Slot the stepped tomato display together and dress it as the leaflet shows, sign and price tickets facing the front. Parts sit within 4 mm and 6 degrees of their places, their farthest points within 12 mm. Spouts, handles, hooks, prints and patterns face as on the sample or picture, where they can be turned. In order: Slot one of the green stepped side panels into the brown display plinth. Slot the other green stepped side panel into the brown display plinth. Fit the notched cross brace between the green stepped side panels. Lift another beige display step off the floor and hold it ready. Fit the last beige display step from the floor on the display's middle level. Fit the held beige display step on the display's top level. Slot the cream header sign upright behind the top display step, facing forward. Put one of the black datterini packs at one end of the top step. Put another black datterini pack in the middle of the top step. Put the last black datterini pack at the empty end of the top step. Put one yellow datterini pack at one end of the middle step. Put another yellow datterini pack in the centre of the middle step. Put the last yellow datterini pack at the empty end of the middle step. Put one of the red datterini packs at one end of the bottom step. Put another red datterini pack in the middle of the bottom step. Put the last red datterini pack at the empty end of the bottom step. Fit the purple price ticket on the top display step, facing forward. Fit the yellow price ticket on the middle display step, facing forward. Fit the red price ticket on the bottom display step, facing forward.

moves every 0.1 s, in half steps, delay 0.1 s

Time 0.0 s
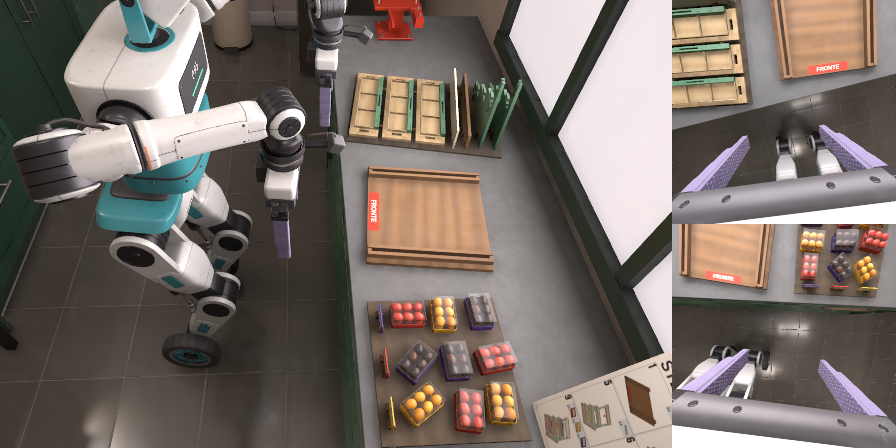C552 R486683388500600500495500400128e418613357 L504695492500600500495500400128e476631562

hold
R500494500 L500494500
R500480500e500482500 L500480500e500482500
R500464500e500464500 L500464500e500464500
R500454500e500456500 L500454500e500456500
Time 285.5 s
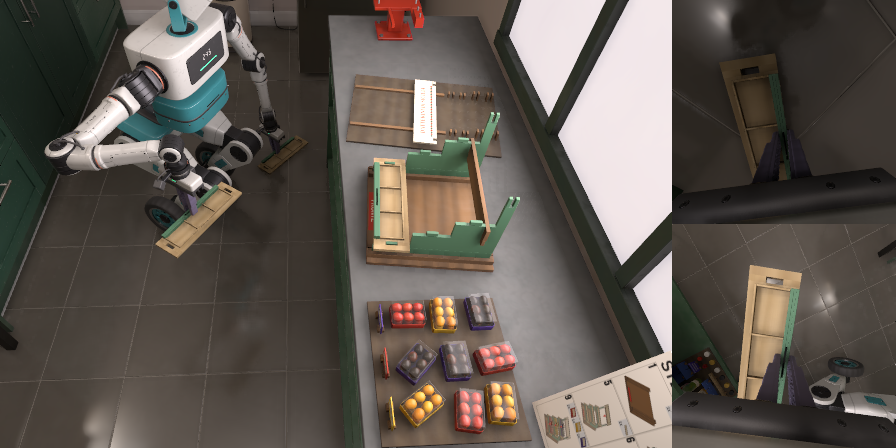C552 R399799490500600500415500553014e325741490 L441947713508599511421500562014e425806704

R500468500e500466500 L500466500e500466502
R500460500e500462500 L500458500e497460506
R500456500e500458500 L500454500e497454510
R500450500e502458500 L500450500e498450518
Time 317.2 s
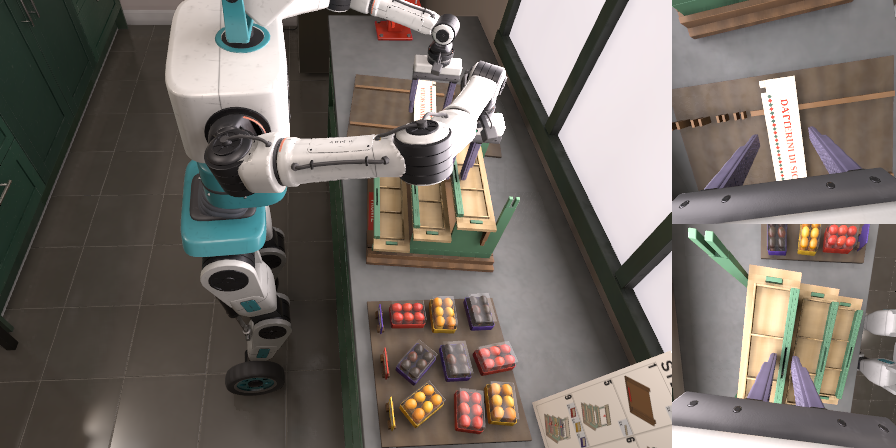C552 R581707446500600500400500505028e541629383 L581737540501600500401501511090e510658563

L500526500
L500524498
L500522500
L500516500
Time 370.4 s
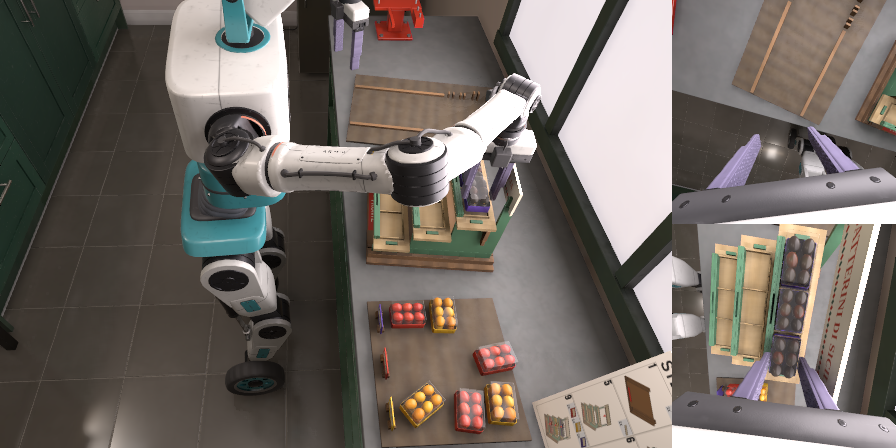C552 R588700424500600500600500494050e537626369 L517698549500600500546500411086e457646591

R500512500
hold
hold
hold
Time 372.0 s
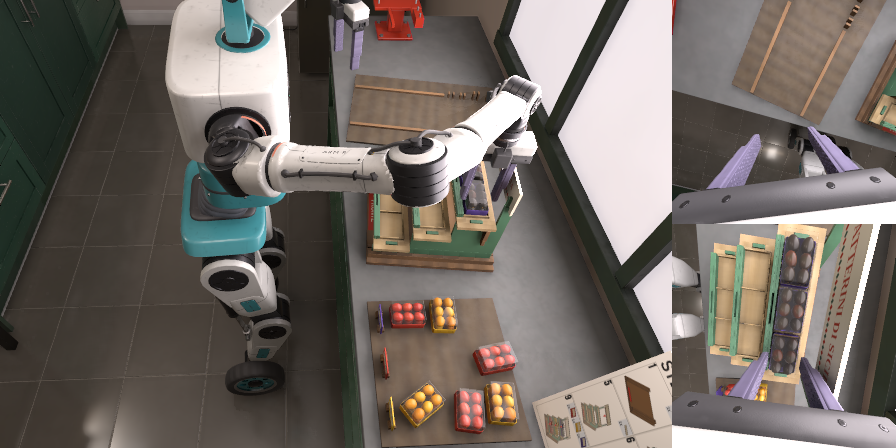C552 R589696424500600500600500494057e537624370 L517698549500600501546500411086e457646591

R500408496
R500406490
R502422470
R503446448
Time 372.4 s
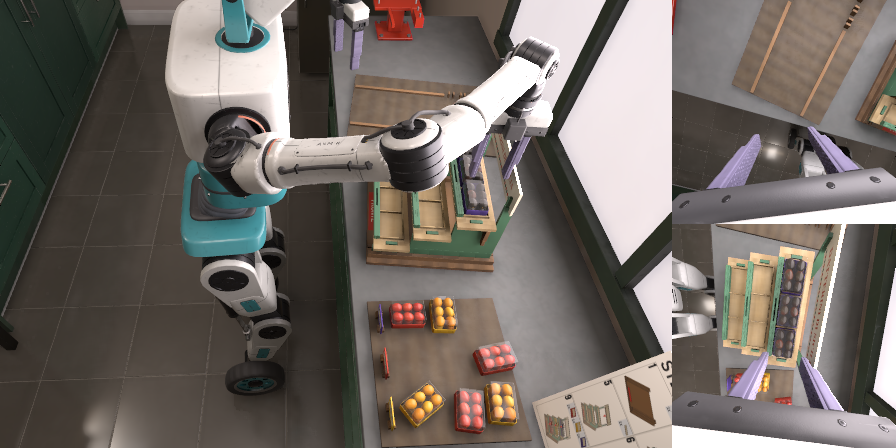C552 R589676421500600500600500494057e534617370 L517698549500600500546500411086e457646591

R505474422
R505496406498498500529
R505518402498494500500e475510442
R505536402500486500500e477516444
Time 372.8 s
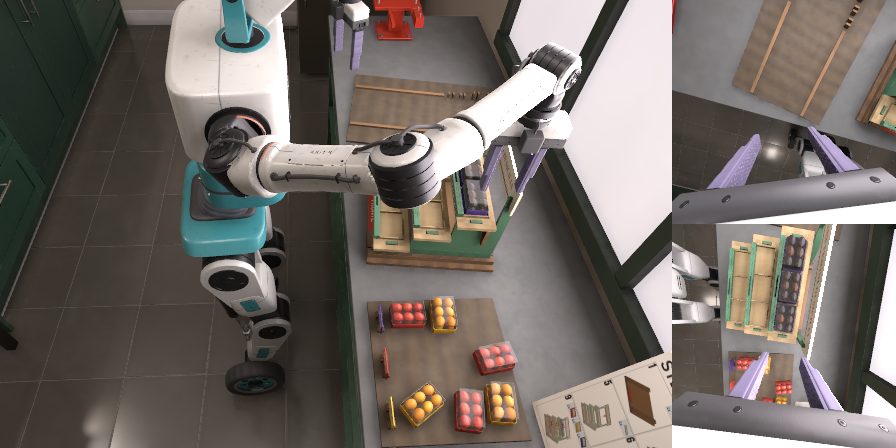C552 R590675401500600499600500496057e529617359 L517698549500600500546500411086e457646591

R505550406500472500500e479530444
R505560410500460500500e481538448
R505564410498448500500
R505562410498440500500
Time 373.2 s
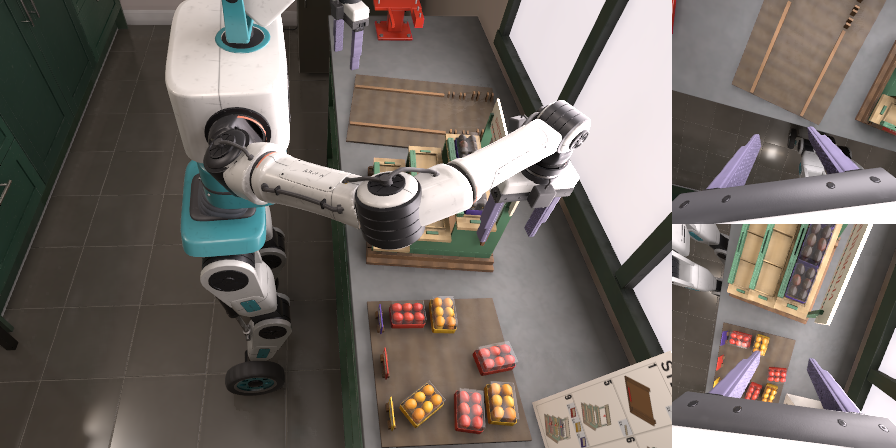C552 R591687381500600500597500526086e524625347 L517698549500600500546500411086e456646591

R505562412500438500500
R505562412500438500500
R505562410500438500500
R505562412500436500500
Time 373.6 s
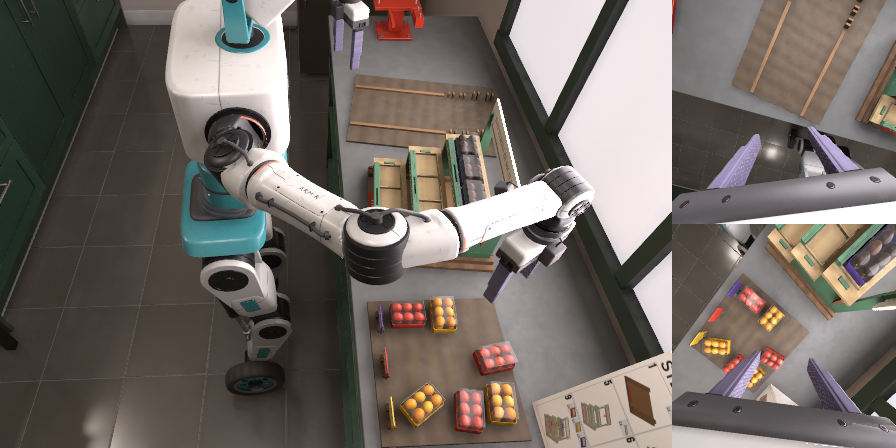C552 R592701361500600500574500567086e520633339 L517698549500600500546500411086e456646591

R505562412500436498500
R505562412498438498500
R505562410498440500500
R505562414500442500500
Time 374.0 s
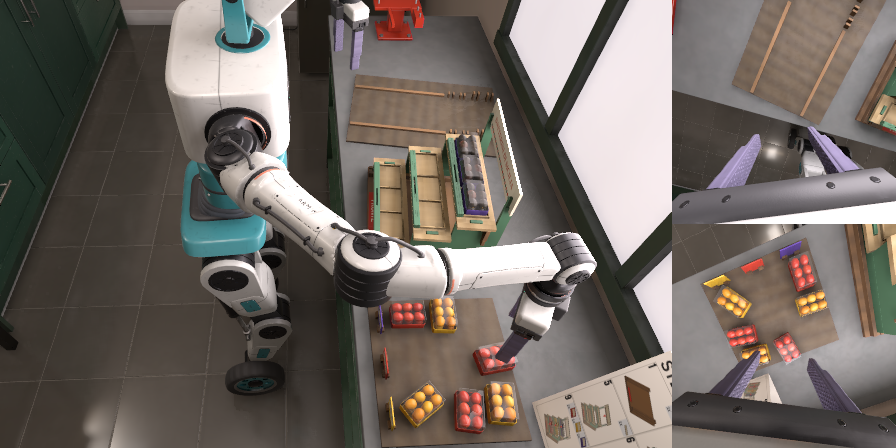C552 R593715341500600500535500594086e519640336 L517698549500600500546500411086e456646591

R505556422500452498500
R505548432498464498500
R503534452498478500500
R502520472500490500500
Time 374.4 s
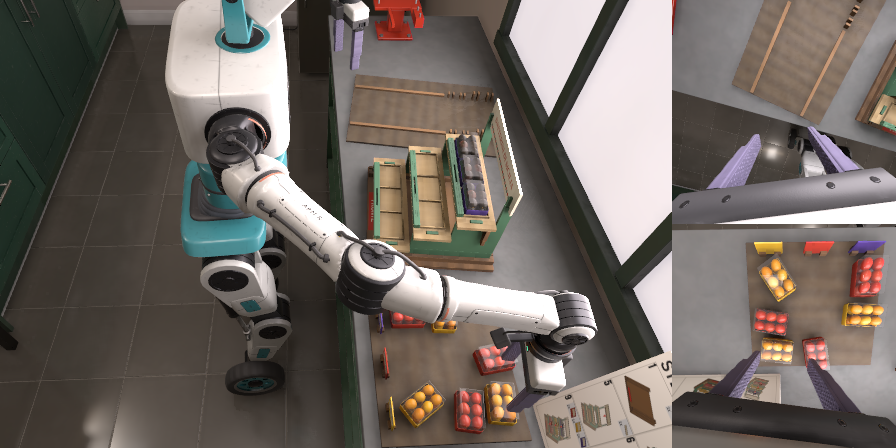C552 R594726326500600500508500600086e521646338 L517698549500600500546500411086e457646591

R502508488
R502502496
hold
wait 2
R500508500
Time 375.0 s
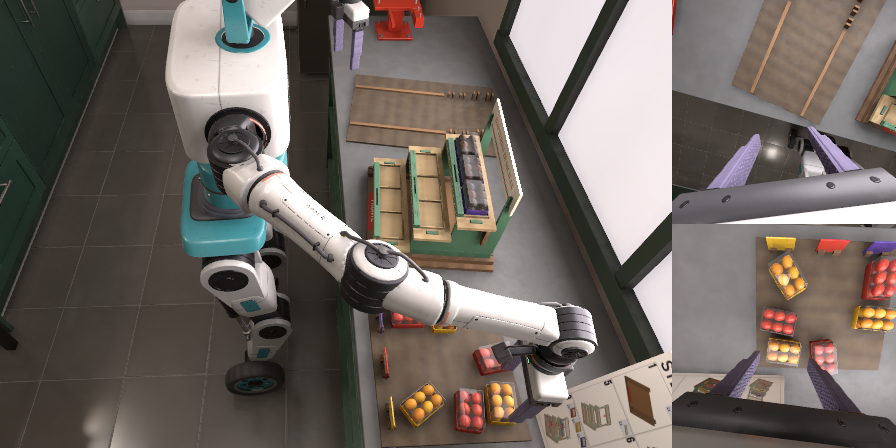C552 R594727325500600500506500600086e521647339 L517698549500600500546500411086e457646591

R500520500
R500538500
R500550500
R500548500
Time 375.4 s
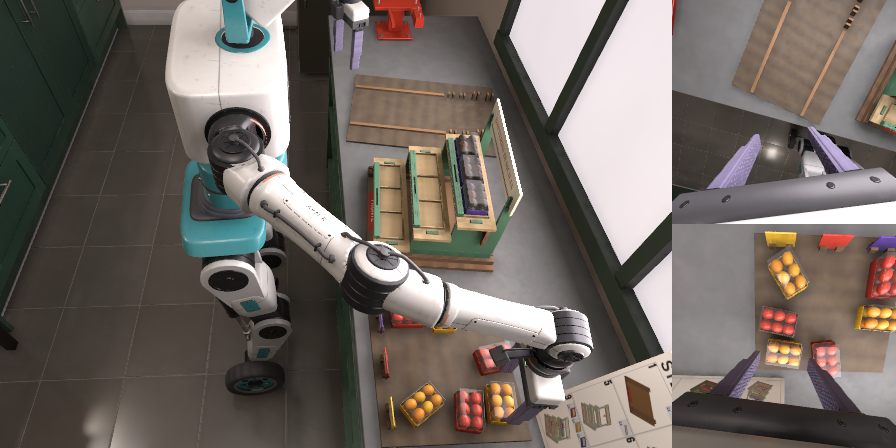C552 R594733324500600500507500600086e522651340 L517698549500600500546500411086e457646591

R500538500500500500497
R500524500500500500496
R500512500
R500504500
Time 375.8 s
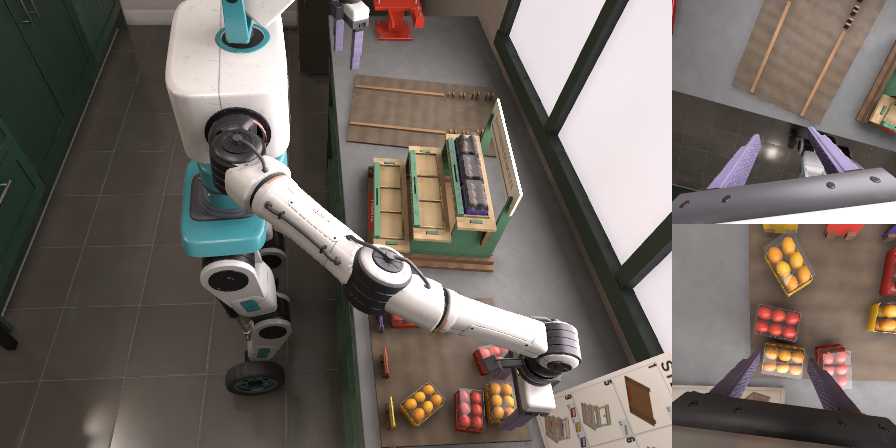C552 R594740324500600500507500600082e523654341 L517698549500600500546500411086e457646591

R500502500500500500497
hold
R500500500500500500497
hold
